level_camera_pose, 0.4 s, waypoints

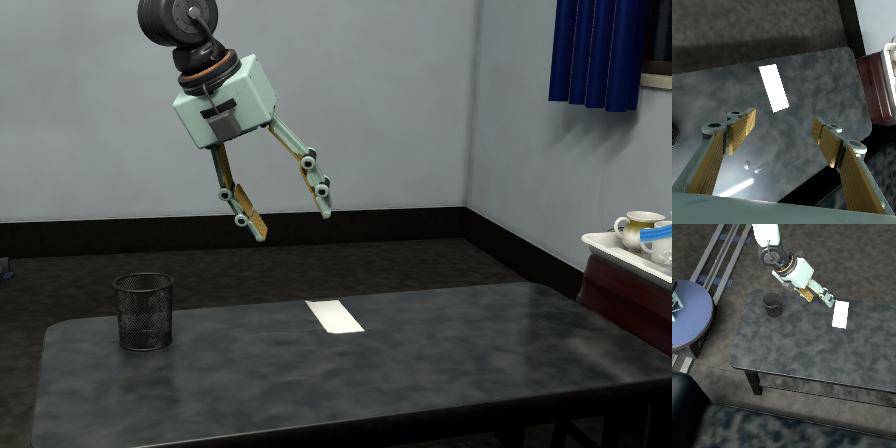R -66 280 1163, 43 86 26, 90 -39 -18, 100. Camera 489, 1 25 97, 100 -2 0
R484570541543586526590461482100

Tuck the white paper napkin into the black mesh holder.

R484584554551581528576473441100
